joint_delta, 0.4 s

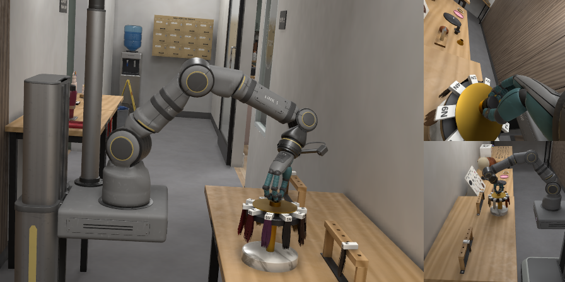R joints 17 34 20 83 -35 95 144, 457 -106 182, 0 -1 -100, -71 -70 1, 22, tips 12 22 104, 19 55 105, 3 59 104. Torso joints 568. Base. Camera 146 -1509 594, 9 98 -19, 99 -8 8

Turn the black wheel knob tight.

R502496500500506504497505t500497500i500502500m500502500 B500500500
